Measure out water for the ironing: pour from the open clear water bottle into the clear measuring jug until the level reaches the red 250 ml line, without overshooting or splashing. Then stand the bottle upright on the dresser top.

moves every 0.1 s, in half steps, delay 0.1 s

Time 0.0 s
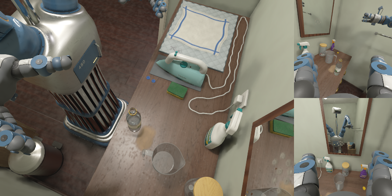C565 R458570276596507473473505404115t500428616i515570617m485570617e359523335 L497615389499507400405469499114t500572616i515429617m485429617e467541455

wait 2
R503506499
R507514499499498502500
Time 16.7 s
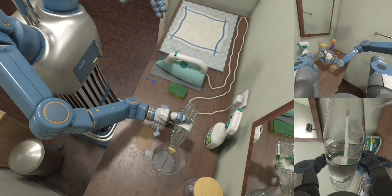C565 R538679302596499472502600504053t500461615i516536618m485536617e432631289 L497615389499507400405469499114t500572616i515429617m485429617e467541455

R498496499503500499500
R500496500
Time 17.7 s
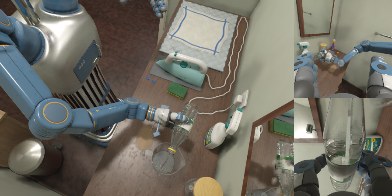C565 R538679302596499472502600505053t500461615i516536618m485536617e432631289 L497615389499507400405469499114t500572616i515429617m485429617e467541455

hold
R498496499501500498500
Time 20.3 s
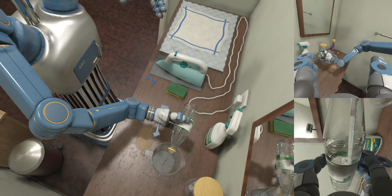C565 R538680302596500472501600501053t500461615i516536618m485536617e433631289 L497615389499507400405469499114t500572616i515429617m485429617e467541455

R499520502476500513500
R498520499473500516500
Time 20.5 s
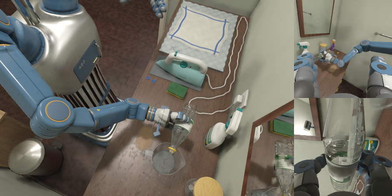C565 R538682302596502472496600493053t500461615i516536618m485536617e434630290 L497615389499507400405469499114t500572616i515429617m485429617e467541455

R497520496471500515500
R497516496473500514500
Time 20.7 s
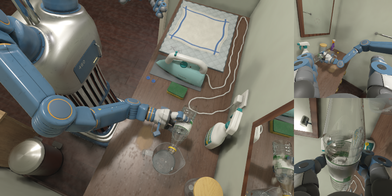C565 R538684302596504472491598482053t500461615i516536618m485536617e436629291 L497615389499507400405469499114t500572616i515429617m485429617e467541455

R497512496479500512500
R497506496485500508500
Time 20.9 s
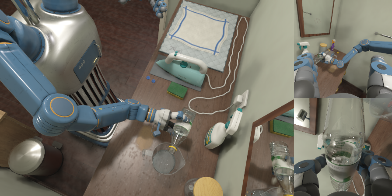C565 R538686301596506471486595473053t500461615i516536618m485536617e437628292 L497615389499507400405469499114t500572616i515429617m485429617e467541455

R497504496491500505500
R498500499496500503500
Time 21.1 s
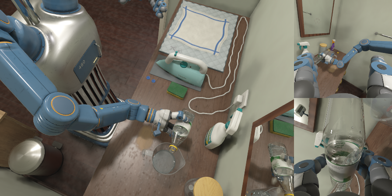C565 R537687301595507471483593468053t500461615i516536618m485536617e437628292 L497615389499507400405469499114t500572616i515429617m485429617e467541455

hold
hold
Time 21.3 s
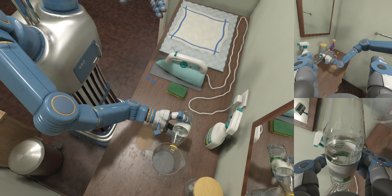C565 R537687301595508471482593467053t500461615i516536618m485536617e437628292 L497615389499507400405469499114t500572616i515429617m485429617e467541455

hold
hold
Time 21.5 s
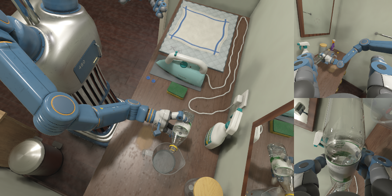C565 R537687301595508471482593467053t500461615i516536618m485536617e437628292 L497615389499507400405469499114t500572616i515429617m485429617e467541455

hold
hold
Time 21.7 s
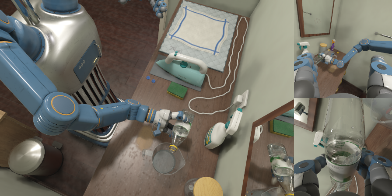C565 R537687301595508471482593468053t500461615i516536618m485536617e437628292 L497615389499507400405469499114t500572616i515429617m485429617e467541455

hold
hold
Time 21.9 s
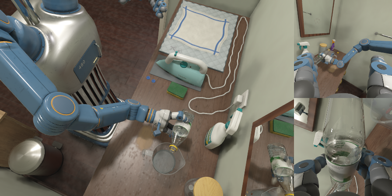C565 R537687301595508471482593468053t500461615i516536618m485536617e437628292 L497615389499507400405469499114t500572616i515429617m485429617e467541455

hold
hold
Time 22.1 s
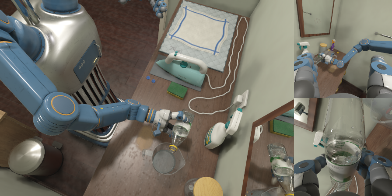C565 R537687301595508471482593468053t500461615i516536618m485536617e437628292 L497615389499507400405469499114t500572616i515429617m485429617e467541455

hold
hold
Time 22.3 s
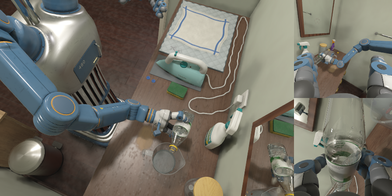C565 R537687301595508471482593468053t500461615i516536618m485536617e437628292 L497615389499507400405469499114t500572616i515429617m485429617e467541455

hold
hold
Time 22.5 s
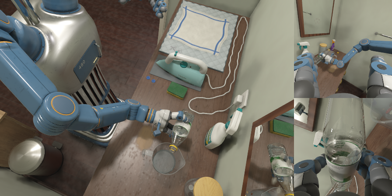C565 R537687301595508471482593468053t500461615i516536618m485536617e437628292 L497615389499507400405469499114t500572616i515429617m485429617e467541455

hold
hold
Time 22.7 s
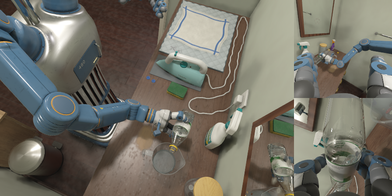C565 R537687301595508471482593468053t500461615i516536618m485536617e437628292 L497615389499507400405469499114t500572616i515429617m485429617e467541455

hold
hold
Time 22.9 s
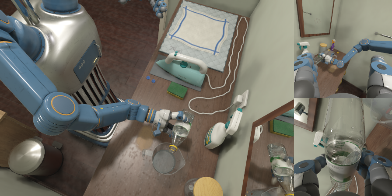C565 R537687301595508471482593468053t500461615i516536618m485536617e437628292 L497615389499507400405469499114t500572616i515429617m485429617e467541455

hold
R496498500486500506500
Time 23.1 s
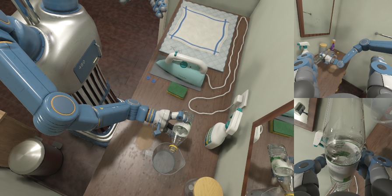C565 R537687301595508471482593468053t500461615i516536618m485536617e437628292 L497615389499507400405469499114t500572616i515429617m485429617e467541455

R492496503472498513500
R488496507469498514500e505480498
